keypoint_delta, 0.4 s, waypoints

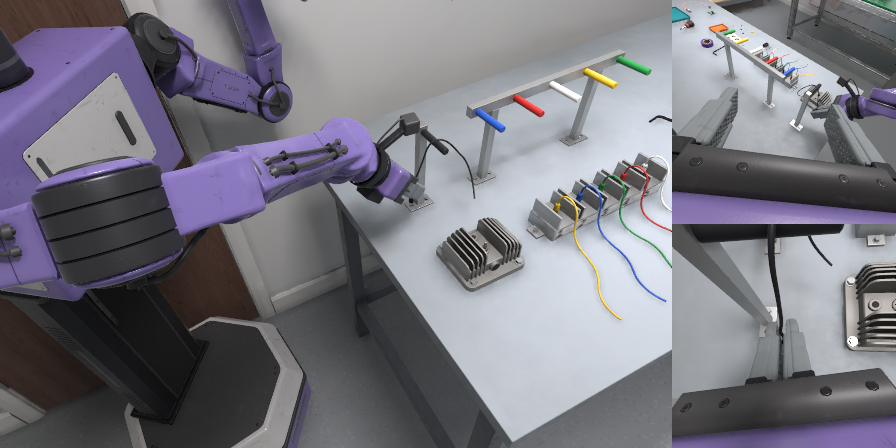R 79 522 574, 55 74 38, 57 0 -82, 8. L -58 237 809, 82 36 -44, -49 3 -87, 94. Camera 1410, -8 72 69, 99 11 0

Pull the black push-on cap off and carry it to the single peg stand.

R501507500506501494497501506 L500500500
